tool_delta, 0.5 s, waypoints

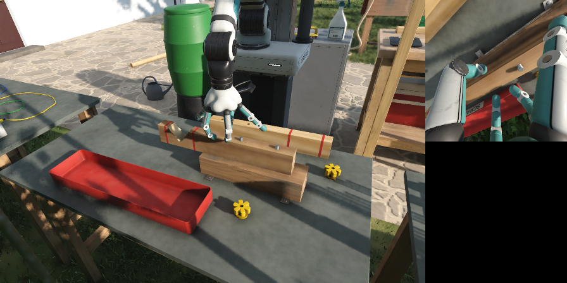R 10 426 680, 1 100 1, -43 1 -90, 58, tips 0 -40 146, 112 -36 130, 21 29 146, -21 29 146, -110 -36 132. Base. Camera 584, -3 56 83, 100 6 0

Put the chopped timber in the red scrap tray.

R499500538499500504489t500508501i500500499m496495501r503496501l497499497 B500500500
